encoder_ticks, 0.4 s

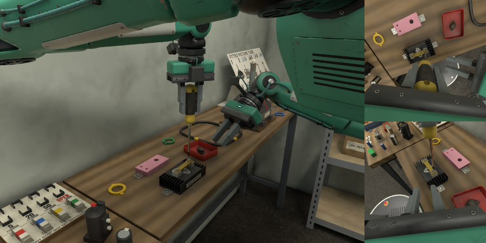R joints 9 21 -39 120 -124 72 -39, 392 30 103, 2 77 -64, 100 -3 -1, 24. L joints 76 38 -88 127 77 -92 76, 424 112 203, 1 1 -100, -21 -98 -1, 31. Torso joints 685. Camera -116 492 414, 78 -51 -35, -55 -83 0
2150,2291,1607,3417,636,2870,1606,24,2913,2477,1051,3489,2921,998,2916,31,685

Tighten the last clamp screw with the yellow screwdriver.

2149,2291,1607,3417,636,2870,1605,24,2906,2473,1044,3485,2912,998,2916,0,685
